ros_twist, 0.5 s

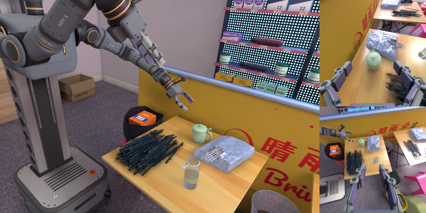R 672 12 546, 15 63 -76, 97 -23 0, 36. L 554 481 196, 76 21 -62, 26 -97 0, 106. Camera 1024 -418 678, -53 72 -44, 79 62 5

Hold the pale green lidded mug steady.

right_twist: {linear: {x: -0.001, y: 0.000, z: -0.096}, angular: {x: 0.00, y: 0.00, z: 0.00}}
right_gripper: {position: 0.036}
left_twist: {linear: {x: 0.000, y: 0.001, z: -0.097}, angular: {x: 0.00, y: 0.00, z: 0.00}}
left_gripper: {position: 0.106}
